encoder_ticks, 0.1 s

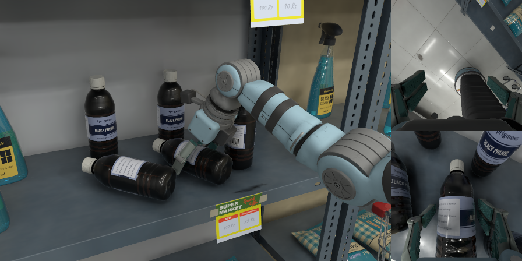R joints 59 40 51 -158 85 -10, 548 -564 30, 45 -22 -87, -31 -95 8, 87. L joints 69 0 46 0 -115 0, 552 212 5, 0 0 -100, 0 -100 0, 120. Torso joints 373. Camera 319 59 372, 31 -87 -38, -94 -34 1
2724,2507,2629,247,3017,1938,87,2829,2048,2572,2047,743,2048,120,373

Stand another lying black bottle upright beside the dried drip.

2728,2505,2623,242,3017,1939,87,2830,2048,2572,2048,743,2048,120,373
